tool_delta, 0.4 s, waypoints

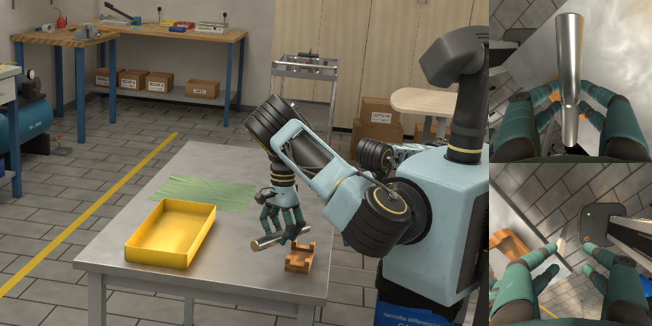R 321 625 1340, 0 100 0, 70 0 -72, 35, tips 19 -26 131, 19 26 131, -19 26 131, -19 -26 131. L 135 645 1398, 6 100 -6, -69 8 72, 24, tips 19 19 130, 19 -21 131, -19 -21 131, -19 19 131. Base. Camera 728, 2 31 95, 100 -7 0

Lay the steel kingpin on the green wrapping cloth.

R499500500500500500501t500500500i500500500m500500500r500500500 L501500497500500500485t500480491i500533484m500532484r500469484 B500585386
